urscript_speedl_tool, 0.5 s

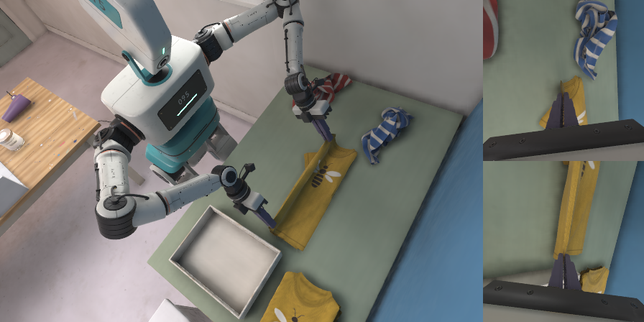R -88 937 295, 42 86 -30, 69 -52 -50, 4. L 143 938 612, 41 86 -30, 70 -51 -51, 3. Base. Camera 1004, -17 85 50, 98 20 0

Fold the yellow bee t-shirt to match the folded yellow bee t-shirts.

speedl(in_tool([0.001, -0.079, 0.012, -0.17, 0.00, 0.00]), a=5) # right
rq_move(245) # right
speedl(in_tool([0.000, -0.078, 0.013, -0.20, 0.00, 0.00]), a=5) # left
rq_move(250) # left
set_base([0.000, 0.000, 0.000])
